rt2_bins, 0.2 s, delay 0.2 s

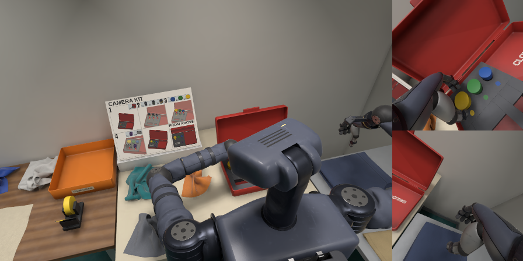R 425 -517 224, 0 0 -100, 99 -16 0, 60, tips 15 10 124, 21 84 125, 4 84 125, -13 85 122, -27 86 109. L 560 -60 63, 0 0 -100, -97 25 0, 52, tips 15 -13 125, 24 -80 126, 6 -80 126, -10 -40 66, -22 -39 59. Base. Camera -235 217 977, 76 -11 -64, -20 -98 -7

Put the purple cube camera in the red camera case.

0 128 128 128 128 128 128 96 128 128 128 128 128 128 128 128 128 128 128 128 128 128 128 120 157 138 128 128 131 127 128 131 128 129 127 128 128 127 128 128 128 129 128 128 128 128 128 128
